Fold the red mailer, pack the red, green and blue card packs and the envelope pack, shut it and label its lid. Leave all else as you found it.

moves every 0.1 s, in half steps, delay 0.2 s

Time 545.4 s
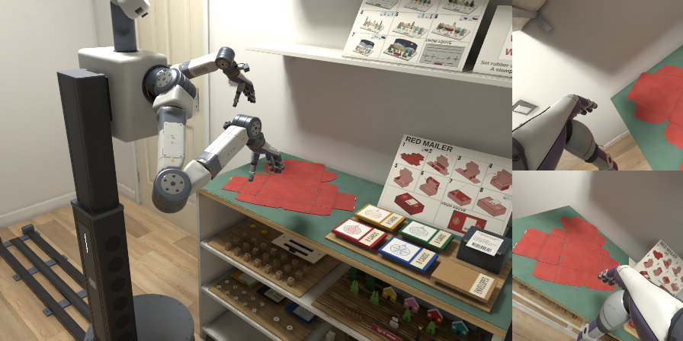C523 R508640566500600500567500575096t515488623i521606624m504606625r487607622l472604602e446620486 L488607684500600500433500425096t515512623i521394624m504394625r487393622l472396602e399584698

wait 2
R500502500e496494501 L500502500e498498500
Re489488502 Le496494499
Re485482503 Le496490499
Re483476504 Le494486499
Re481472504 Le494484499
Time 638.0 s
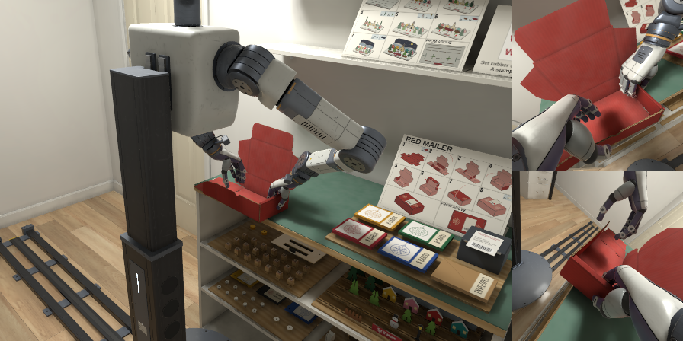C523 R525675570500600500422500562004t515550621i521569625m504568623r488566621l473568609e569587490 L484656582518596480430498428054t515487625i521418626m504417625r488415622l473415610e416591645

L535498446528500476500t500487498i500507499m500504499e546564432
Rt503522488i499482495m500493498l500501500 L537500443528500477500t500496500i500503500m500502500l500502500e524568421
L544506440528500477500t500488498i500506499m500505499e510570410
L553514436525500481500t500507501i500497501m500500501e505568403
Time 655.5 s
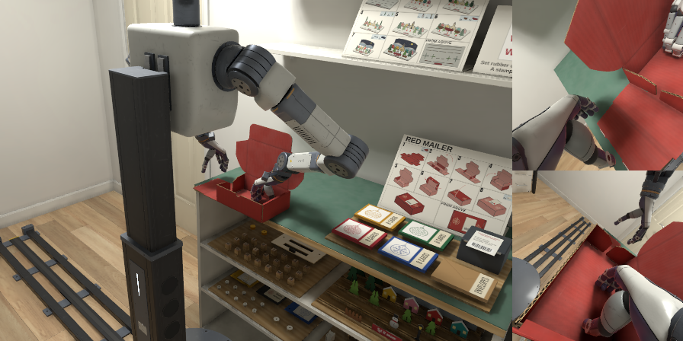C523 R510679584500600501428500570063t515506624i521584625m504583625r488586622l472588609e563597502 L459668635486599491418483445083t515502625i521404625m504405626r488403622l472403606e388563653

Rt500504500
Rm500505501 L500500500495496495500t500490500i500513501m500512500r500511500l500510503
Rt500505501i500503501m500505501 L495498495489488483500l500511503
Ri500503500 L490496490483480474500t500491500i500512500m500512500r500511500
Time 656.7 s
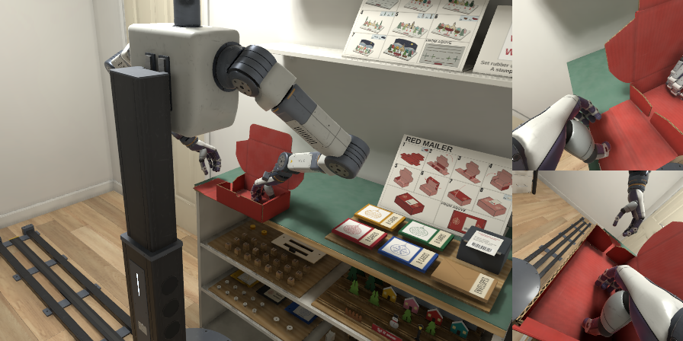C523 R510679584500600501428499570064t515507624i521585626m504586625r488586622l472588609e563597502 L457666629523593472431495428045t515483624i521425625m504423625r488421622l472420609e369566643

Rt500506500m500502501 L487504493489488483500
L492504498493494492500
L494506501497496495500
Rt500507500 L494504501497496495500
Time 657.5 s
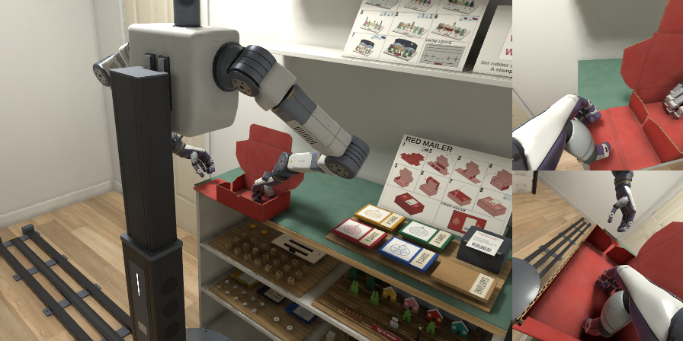C523 R510679583500600501428499570064t515507624i521585625m504586625r488586622l472588609e563597502 L452666625550580467445500417047t515484624i521422625m504423625r488422622l472420609e361569636

Rt500507500m501501501 L500504492495498495500e465526453
L487504501497496495500e456524441
Rt500508500 L490504500497496493500e455530426
L486508499499494496500e451536409
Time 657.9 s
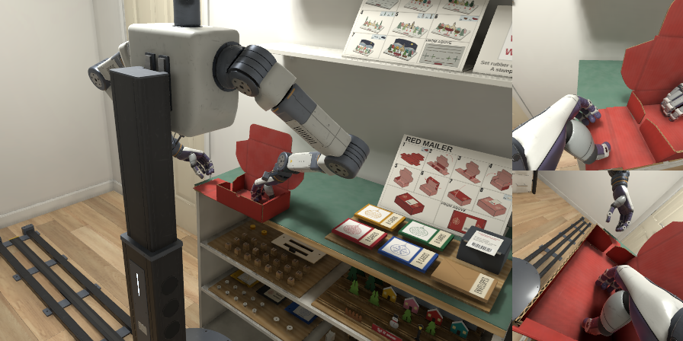C523 R510679584500600501428500570065t515507625i520587625m504586625r488586622l472588609e563597502 L452667623554577465446500416047t515484624i521422625m504423625r488422622l472420609e357572630

Ri500501500 L488508497499494496500e451548380
Rt500509500m500501502 L492506498497496493500e459568343
Ri501500500 L472510504498494498500e472570311
Rt499509500 L457514509500492502500e489550338
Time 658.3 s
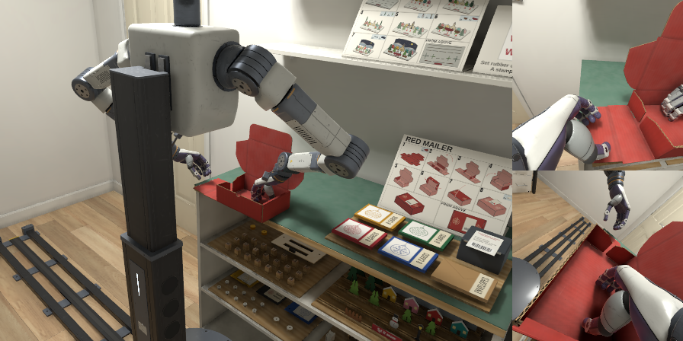C523 R510679584500600501428500570065t515507624i520587625m504586625r488586622l472588609e563597502 L449668622558574466449501414047t515484624i521422625m504423625r488422622l472420609e348580612

L459514507498492500500e501530385
Rt499510500i500499500 L477510503499494496500e507522424
Rm500500502 L481510502499494496500e509516443
L478512499497494495500
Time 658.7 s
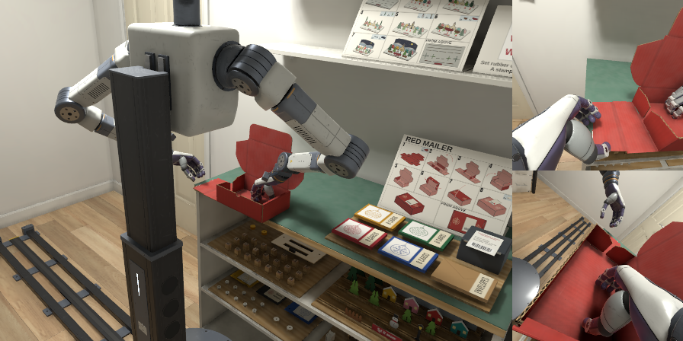C523 R510679584500600501428499570065t515507624i521587625m504586625r488586622l472588609e563597502 L443670622561573467453500412047t515484624i521422625m504423625r488422622l472420609e345590581

Ri500499500 L448522493494490490500
Rt499511500i500498500 L421532485491484486500
L436526486494486488500
L473512494497492493500
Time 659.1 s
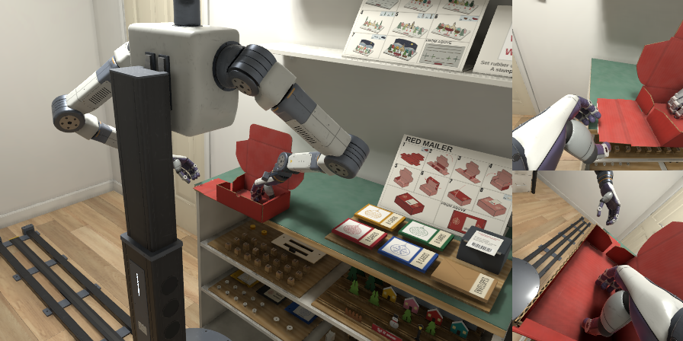C523 R510679584500600501428499570065t515507624i521587625m504586625r488586622l472588609e563597502 L436672621565569469457500410047t515484624i521422625m504423625r488422622l472420609e348594566

Rt499511500m500500501
hold
Rt499512499i500501500
L503514503
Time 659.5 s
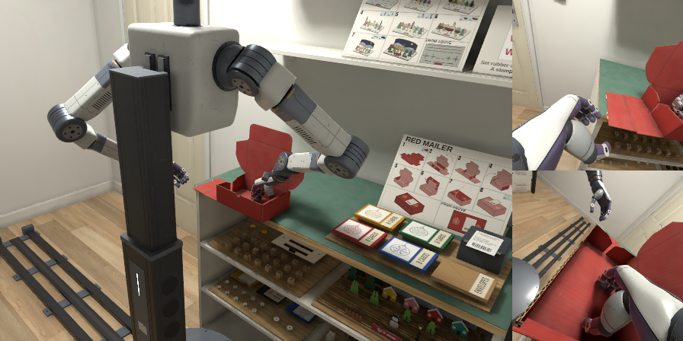C523 R510679584500600501428499570064t515507624i521585625m504586625r488586622l472588609e563597502 L428675619571564472463500407047t515484624i521422625m504423625r488422622l472420609e352596555

L505542505
L512560501
Rt499512500 L523558489e541538491
L538544476e537528482
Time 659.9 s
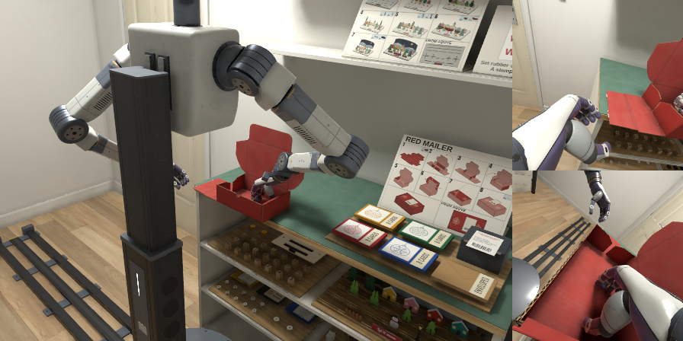C523 R510679584500600501428499570063t515508624i521585625m504586625r488586622l472588609e563597502 L428679619571564472463500407047t515484624i521422625m504423625r488422622l472420609e354599555

L549528466e530518478
Rt500511500 L547498472500504502500e504500491
L529456488501514504500
L517430508503524505500
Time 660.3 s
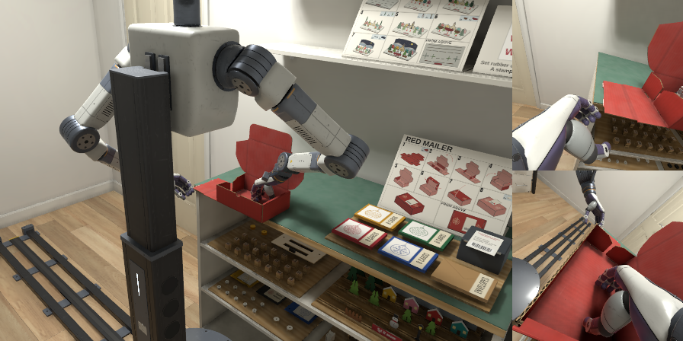C523 R510679584500600501428499570062t515509624i521585625m504586625r488586622l472588609e563597502 L435688614571564472463500407047t515484624i521422625m504423625r488422622l472420609e362605553

Rt500510500m499499501 L516432518503532507500
L522444521503536507500
L525452518505538507500e463468602
Ri500501500 L527456516505538507500i501500500e477472595
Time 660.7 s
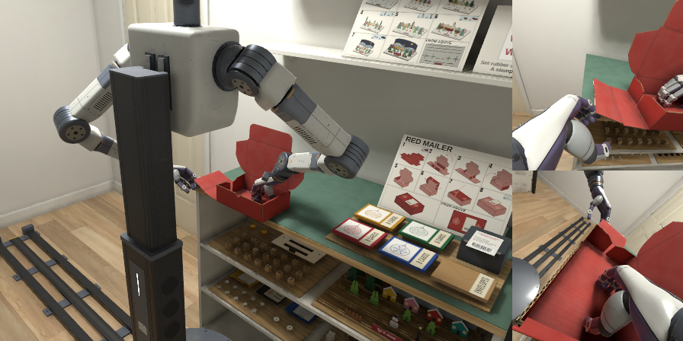C523 R510679584500600501428499570062t515509624i521585625m504586625r488586622l472588609e563597502 L439677613565567463450500413047t515484624i520422625m504423625r488422622l472420609e352598562

Rm500499501 L529458515507538508500e487474595
Rm500499502 L530460513507538506500
Rt500510501 L532462511507538506500i501500501
L533462509507538506500
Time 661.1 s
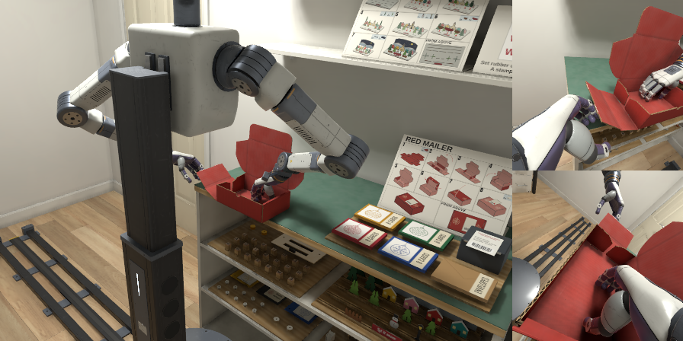C523 R510679584500600501428499570062t515509624i521585625m504586625r488586622l472588609e563597502 L443668616549572450429500430047t515484624i521423625m504423625r488422622l472420609e346592583

L536466506509536506500
L538468504509536504500i500499500
L540470503509538504500
Rt500510499i500499500 L540472503509538504500
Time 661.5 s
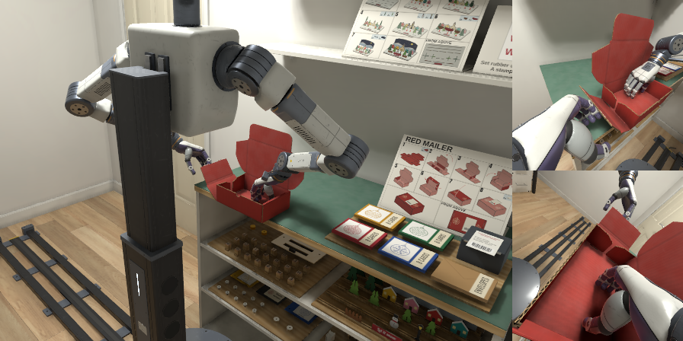C523 R510679584501600501428500570063t515508625i521586625m504585625r488586622l472588609e563597502 L448660617532576444413500451046t515484624i522423626m504423625r488422622l472420609e347588600

L540474503511536505500i500498500
L541476501512536503500
Rt501510499 L542478497513536499500
L544482495513536497500
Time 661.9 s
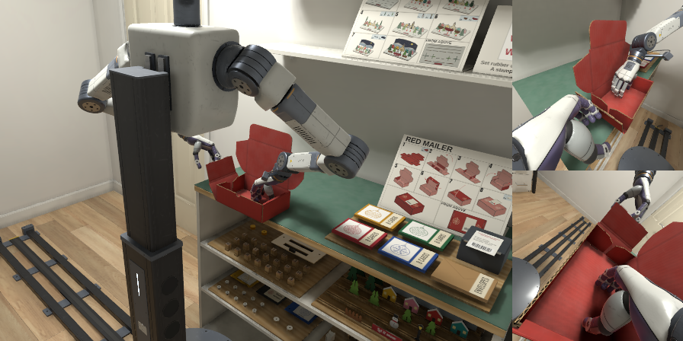C523 R510679584500600501428500570063t515508625i521585625m504585625r488586622l472588609e563597502 L455654616515581444403500475046t515484624i521423626m504423625r488422622l472420609e353589612

L544486495516534493500i500498499
L542490495515532489500
Rm499500501 L539496492516528483500
L537500492517526479500
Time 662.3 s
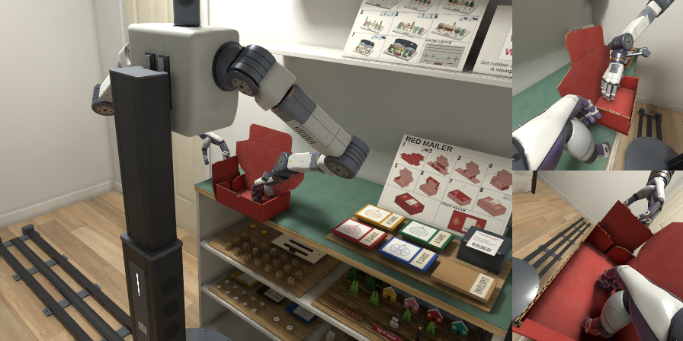C523 R510679584500600502428499570063t515508624i521585625m504585625r488586622l472588609e563597502 L463650615503587450400503500047t515484624i521423626m504423625r488422622l472420609e362593619

L534500493517526477500
Rt501510500 L530502494515524477500
Rt501510501m500500502 L524506493512522476500
L522510495512520476500i500499501
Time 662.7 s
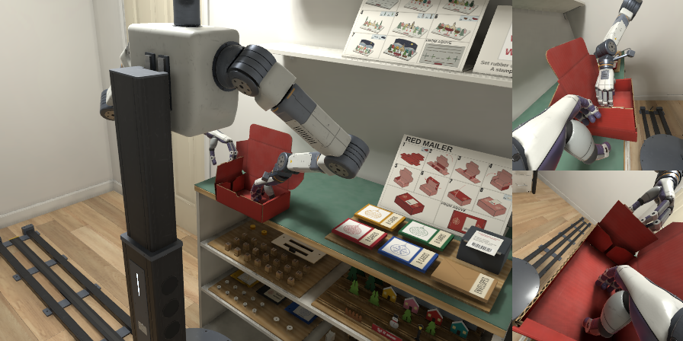C523 R510679584500600501428499570063t515508624i521586625m504586625r488586622l472588609e563597502 L470650614506592461403515521047t515484624i521422625m504423625r488422622l472420609e368598619

L519510496511520478500i500501500
L517510496509522477500i500501500
L518510494509522477500i500501500m500498501
L520512494509520477500
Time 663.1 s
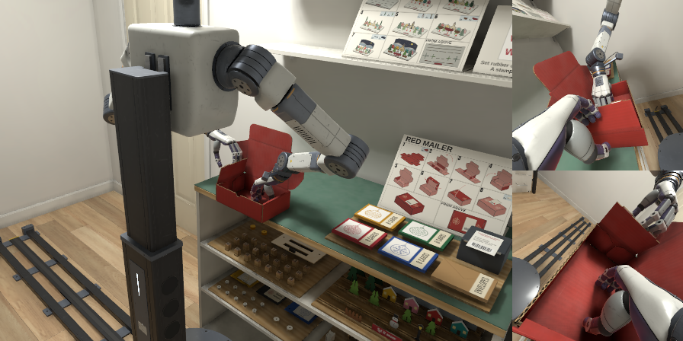C523 R510679584500600501428500570062t515508625i521585625m504585625r488586622l472588609e563597502 L475651613516593467412528537047t515484624i521421625m504423625r488422622l472420609e371602617

Rm499501501 L520512494511520480500
L520518494512520484500
L520528492514518493500m500498500
L521538490518512504500
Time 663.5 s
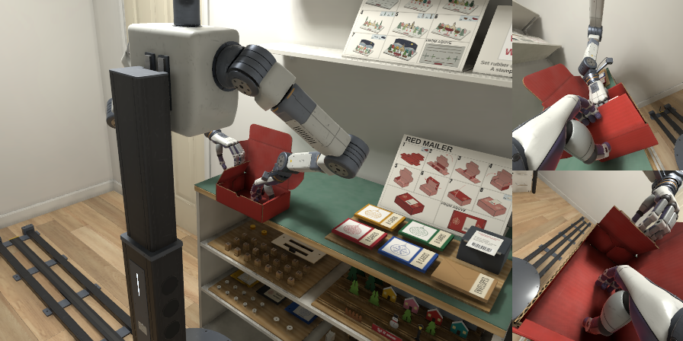C523 R510679584501600501428500570062t515508625i521585625m504585625r488586622l472588609e563597502 L478653611526592471424538552046t515484624i521424625m504423626r488422622l472420609e374605616

L521544488519506515500i500499500
Rt501510499 L519546488520500521500
L516548491520498523500m500501500
Rm500501502 L513540495516500518500
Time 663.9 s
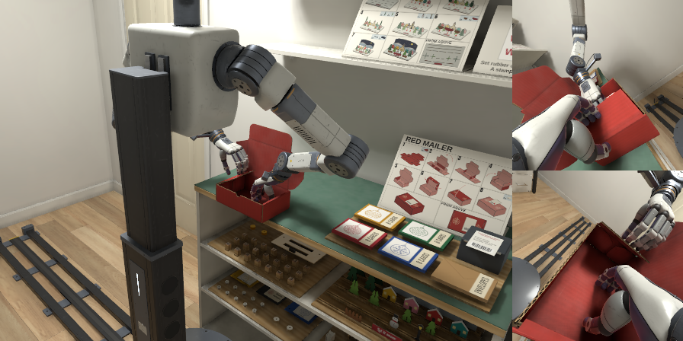C523 R510679584501600501428500570062t515508625i521585625m504586625r488586622l472588609e563597502 L482659609523595479429531563048t515484624i521422625m504421625r488422622l472420609e379608616

L509524498508500510500
hold
hold
hold
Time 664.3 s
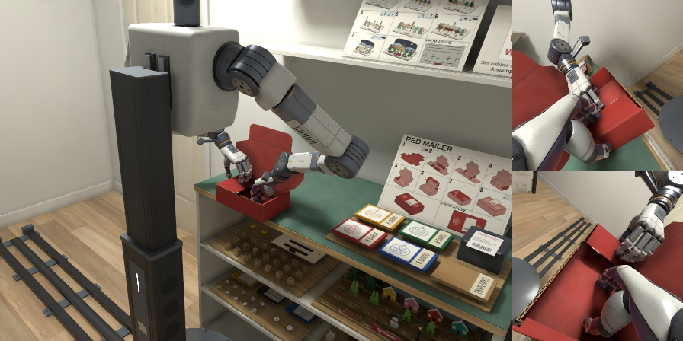C523 R510679584500600501428499570063t515508624i521586625m504586625r488586622l472588609e563597502 L484667607512599490426516565047t515484624i521422625m504422625r488422622l472420609e384610617

L502508502503502505500t500495500i500505500r500505500l500505500
Rt501509501 L502514502508506508500
Ri500500501 L503518503510508510500r500506500l500505500
L503518505510506510500t500496500i500499500r500506500l500505500
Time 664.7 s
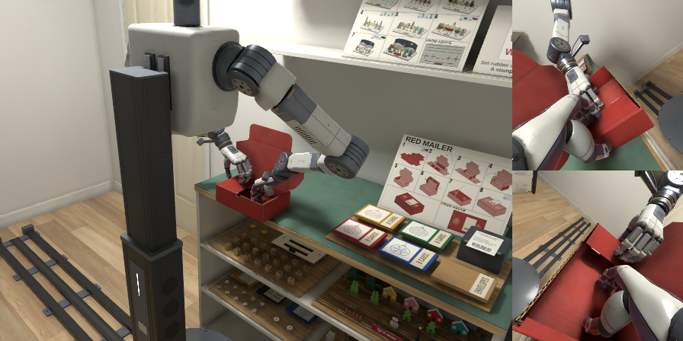C523 R510679584500600501428499570063t515508624i521586625m504586625r488586622l472588609e563597502 L484667607511599490426514566047t515484624i521423625m504421625r488423622l472421609e384610617

L501520504508506510500r500506500l500505500
L501524504508506510500t500496500r500506500l501505500
Ri500500499 L499534506506506510500t500494499i500504500m500502500r500499500l501498500
L496538507
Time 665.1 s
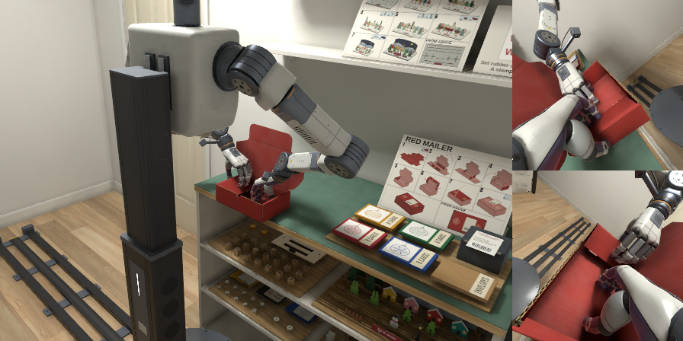C523 R510679584500600501428499570062t515509625i521585626m504586626r488586622l472588609e563597502 L484669607505600496428506569041t515479624i521425625m504422625r488429622l472427609e388610618

Rm499500501 L496526509502500502500t500495499i500505500m500503500r500498500l500498500
Rt501508500 L496510507i500504500m500503500r500503499l500501500
L498500508t500497500i500505500r500502499l500502500
L498500508t500497500m500502500l500502500
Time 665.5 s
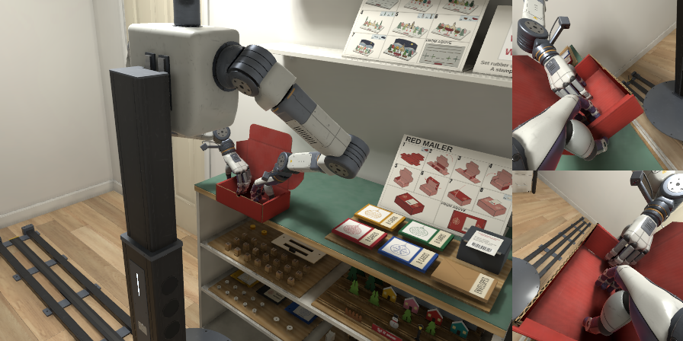C523 R510679584500600501428499570062t515509625i521585625m504586625r488586622l472588609e563597502 L483676608500600500430500571034t516474624i521427625m504424625r488429622l473427609e390611618

Rt501508499 L498498508t500497500i500505499m500502500l500502500
L498498508t500497500i500506499m500503500l500503500
L498498508t500497500i500507499
L496498507t500496499i500507499m500502500l500502500
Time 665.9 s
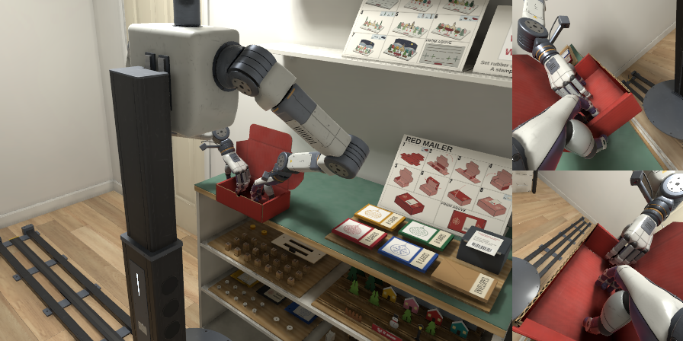C523 R510679584500600501428500570062t515509625i521585625m504586625r488586622l472588609e563597502 L482675609500600500430500571029t516471623i521427626m504426625r488431621l473429609e389611618

L496496507t500495499i499508499m500503500l500502500
L496498509t500494498i499509498m500503499l500502500
Rt501508501 Lt500494498i500510498m500504499l500502500
Ri500501501 Lt500494498i500511498m500504499
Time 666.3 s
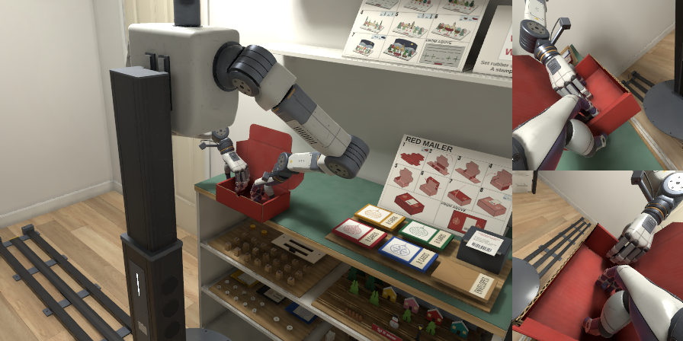C523 R510679584500600501428499570062t515508624i521585625m504586625r488586622l472588609e563597502 L481674609500600500430500571023t516467623i521429626m504429625r488431621l473432609e388610618

Lt500494498i500512497l500501500
Lt501493498m500505499
Rm500500501 Lt501492498i499513497r500501500
Lt501490497
Ri500500499 Lt501489497i499513497
Lt501488496i500515496m500506498r500501500l500501500
Lt501487495i500516496m500507498
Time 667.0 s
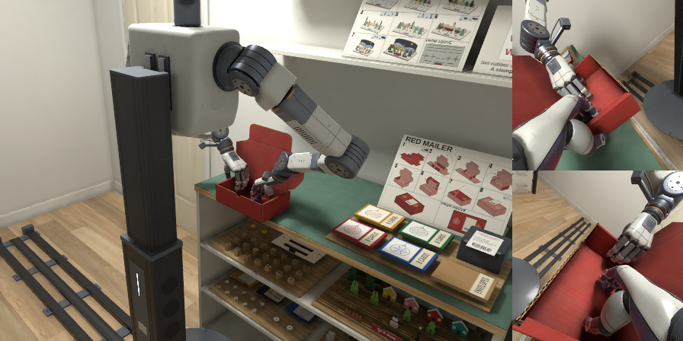C523 R510679584500600501428499570062t515509625i521585626m504586625r488586622l472588609e563597502 L481674610500600500430500571020t516465623i521430626m504430625r488432621l472434609e388610618

Lt501486495i500517496r500502500
Rt501507500 Lt501485494
Lt501492497i500509498m500503499r500501500
Lt499500500i500499500m500499500r500499500
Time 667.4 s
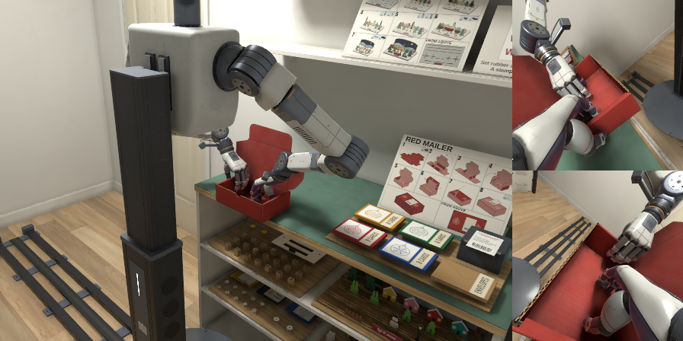C523 R510679584501600501428500570062t515509625i521585625m504586625r488586622l472588609e563597502 L481674610500600500430500571019t516464623i521430626m504431625r488432621l472435609e388610618

L501502506t500501500i500498500m500498500r500498500l500498500
L503506503m500499500
Rt501507500 L506510499
Ri500500501 L509512498
L509512498i500501500m500501500r500501500
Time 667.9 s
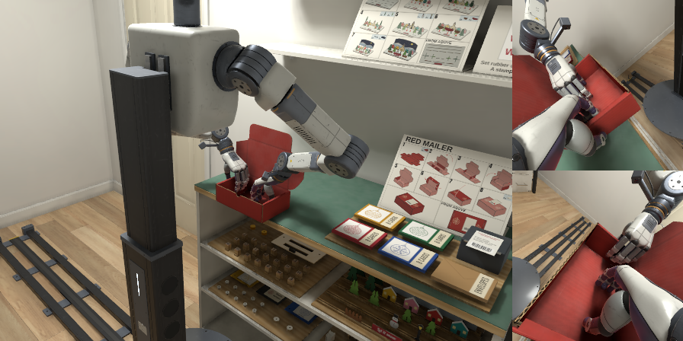C523 R510679584501600501428500570062t515508624i521585625m504586625r488586622l472588609e563597502 L481675610500600500430500571023t516466623i521427626m504428626r487430621l472433609e388610618

L509512496i500502500r500502500
Ri500501500 L509510496
Lt500495499i500502499
hold
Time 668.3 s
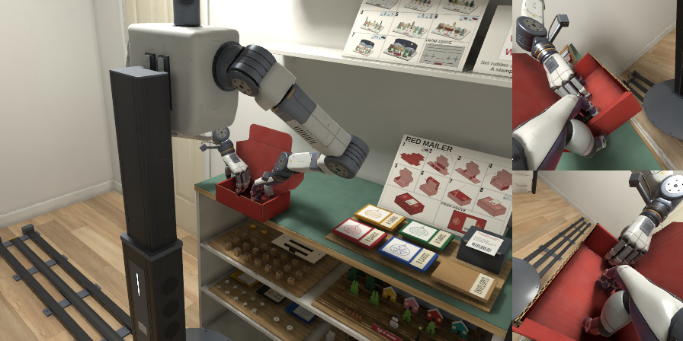C523 R510679584500600501428499570062t515508624i521585626m504585625r488586622l472588609e563597502 L482676609500600500430500571026t516470624i521428626m504429626r487431621l472433609e389611618

L504504501t500492498
Lt500491498i499501500
Lt499500500m500506500r500504500l500506500
Ri500502500 Lt499502501r500499500
Lt500495499i500504499m500502499r500501500l500498500
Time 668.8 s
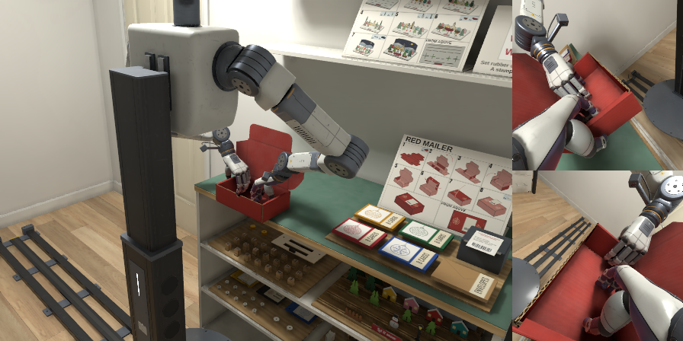C523 R510679584500600501428499570062t515508624i521585625m504585625r488586622l472588609e563597502 L482677609500600500430500571026t516470624i521428626m504429626r487432621l472433609e390612618

Lt502477493i500511497m501503498r500502499
Lt504464484i500518495m501506497r500504499
Lt504462482i500518494m500507497r500504499
Rm499501502 Li499519494m500509497l500501500
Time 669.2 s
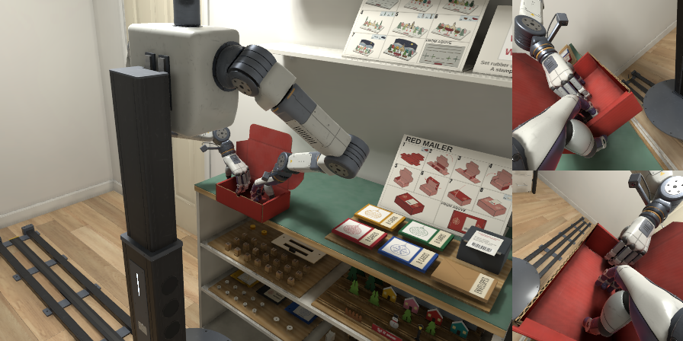C523 R510679584500600501428499570062t515508624i521585625m504586625r488586622l472588609e563597502 L482677609500600500430500571023t516470624i521432625m504432625r487434621l472433610e390612617

Lt504465483r501504499
hold
L507498497m500505499r500503500
L507496497i500513496
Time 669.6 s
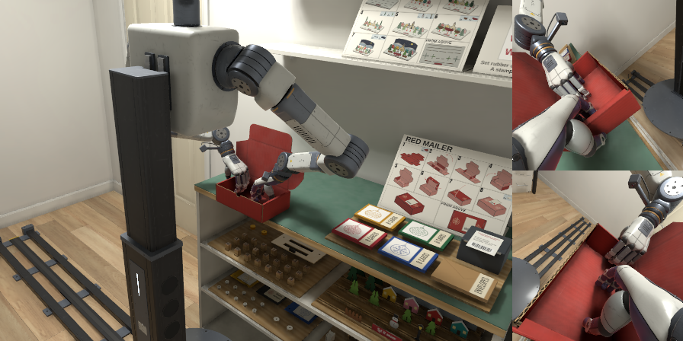C523 R510679584500600501428499570062t515508624i521585625m504585625r488586622l472588609e563597502 L482677609500600500430500571014t515466623i520436624m504436624r488437620l472433610e389611618

L506496499
Rm499502502 L506494499t505468484i500515495m500505498r500502500l500504500
Ri501503501 L506492499t505468484m500506498r500503500
Rm499503502 L506490499i500515495l500504500
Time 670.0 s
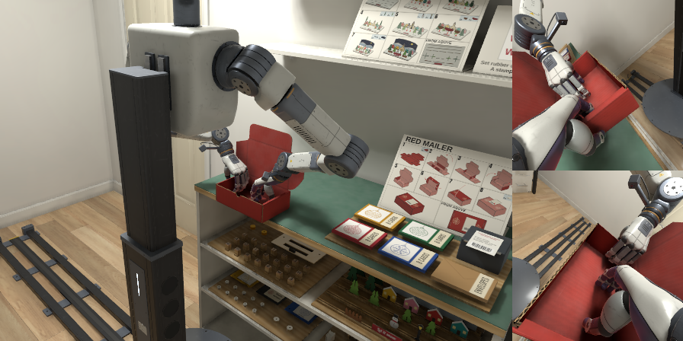C523 R510679584500600501428499570063t515508624i521585625m504585625r488586622l472588609e563597502 L481677610499600500430499571008t515462622i520439624m504438624r488439620l472434610e389611618

L507490497t505470484i500515495m500505499r500502500
Ri501503500 L504490499r500503499l500502500
Lt505469484i499517494m501506499l500502500
Ri501502499 Lt505469483i498517493m501507498r501503499l500502500
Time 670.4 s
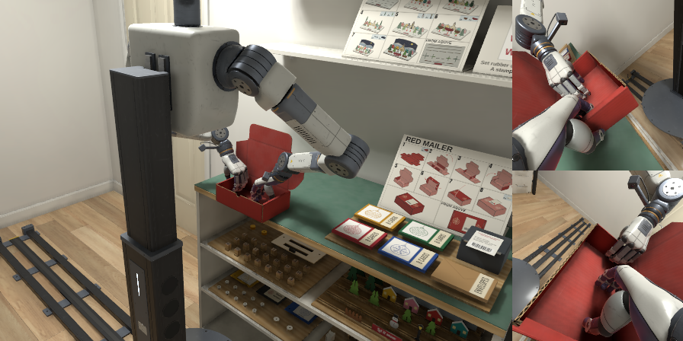C523 R510679584500600502428499570063t515508624i521585626m504585626r488586622l472588609e563597502 L480677610499600500430499571004t516459622i522440624m504440624r488441621l472438610e388611618

Lt505468483i498518493r501504499l501502500
Rt501508501i500501499m499503501 Li499519492m500508497
Ri499499500
Ri499498500
hold
